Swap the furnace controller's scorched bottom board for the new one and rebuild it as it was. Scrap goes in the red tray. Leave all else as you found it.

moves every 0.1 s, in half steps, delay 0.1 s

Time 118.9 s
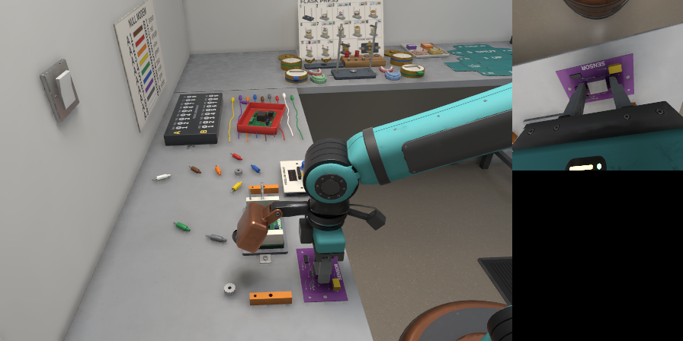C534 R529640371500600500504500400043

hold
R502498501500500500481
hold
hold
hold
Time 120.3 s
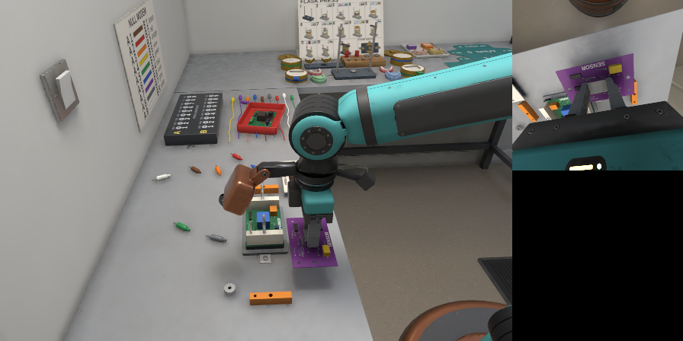C534 R522622378500600500504500400031

R421436588
R419456591
R420480590
R433504577
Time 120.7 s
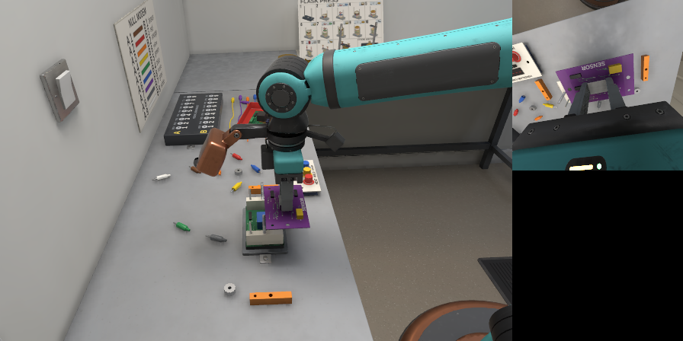C534 R511611391500600500504500400031

R453524555
R474530533
hold
hold
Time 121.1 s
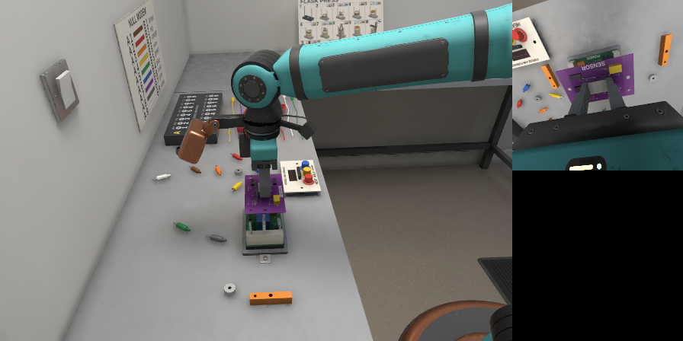C534 R501614401500600500504500400031

R500502500
hold
hold
hold
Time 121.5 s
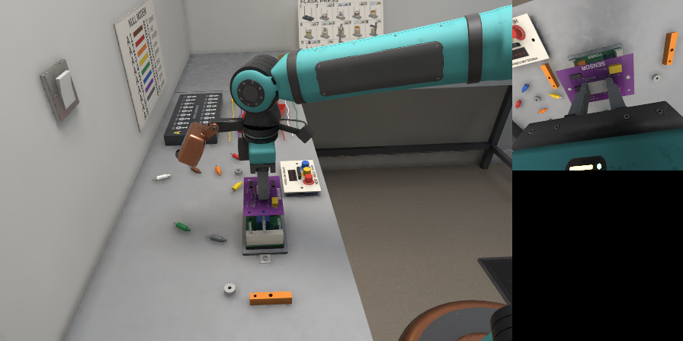C534 R501615401500600500504500400031

hold
R503500500
R503502500
R503508500
R503510500
R503512500
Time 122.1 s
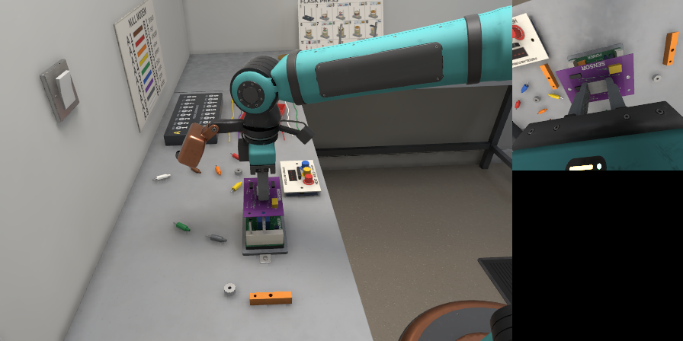C534 R501616401500600500504500400031

R503512500
hold
hold
hold
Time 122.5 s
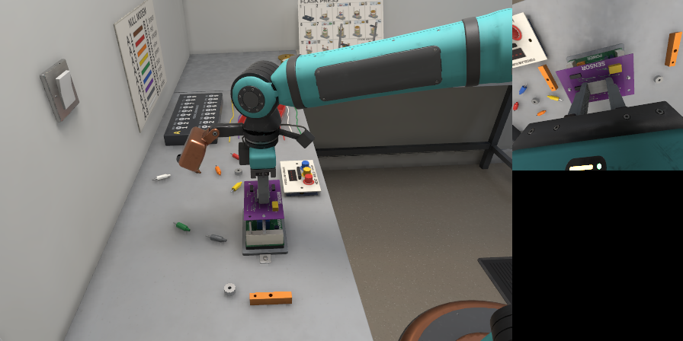C534 R501618402500600500504500400031

hold
R501520498
R501542498
R501558498
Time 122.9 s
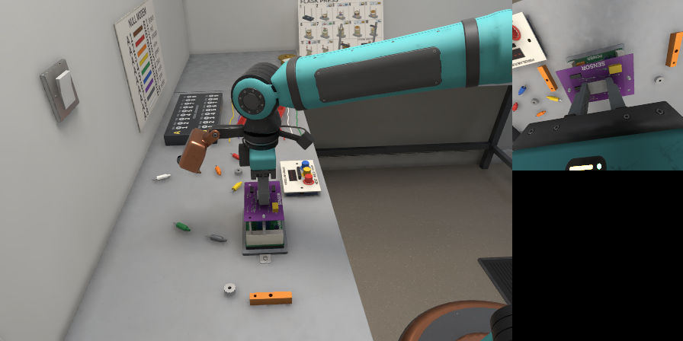C534 R501620401500600500504500400031

R503558500
R503540500
R503522500
hold
